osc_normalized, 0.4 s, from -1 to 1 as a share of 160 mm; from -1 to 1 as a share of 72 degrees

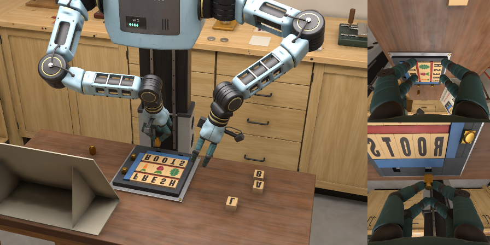R 194 43 89, -34 2 -94, -9 -100 1, 9, tips 19 -13 130, 19 13 130, -19 5 130, -19 -4 130. L 350 215 129, -2 -32 -95, 100 -9 1, 45, tips 19 31 131, 19 -31 131, -19 -31 131, -19 31 131. Base. Camera 1584 391 991, -84 -16 -51, -19 98 0

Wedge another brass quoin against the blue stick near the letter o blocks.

[0.012, 0.001, -0.092, -0.005, 0.020, 0.000, 1.00, 0.000, 0.000, 0.000, 0.000, 0.000, 0.000, 0.000, 0.000, 0.000, 0.000, 0.000, 0.000, 0.000, 0.000, 0.000, 0.000, 0.000, 0.000, 0.18, 0.000, 0.000, 0.000, 0.000, 0.000, 0.000, 0.000, 0.000, 0.000, 0.000, 0.000, 0.000, 0.000, 0.000, 0.000]
